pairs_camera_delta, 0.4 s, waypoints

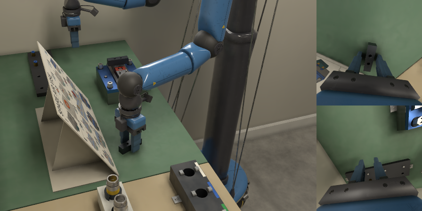R -341 -257 1615, -4 82 58, 28 56 -78, 29. L -90 122 1266, -4 81 58, 68 45 -58, 43. Base. Camera 1711, 4 -82 -58

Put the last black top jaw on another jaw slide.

R: position x=+0 y=+0 z=+0 | L: position x=+0 y=+0 z=+0 grip=-31 | base forward=+0 left=+0 turn_left=+0.0
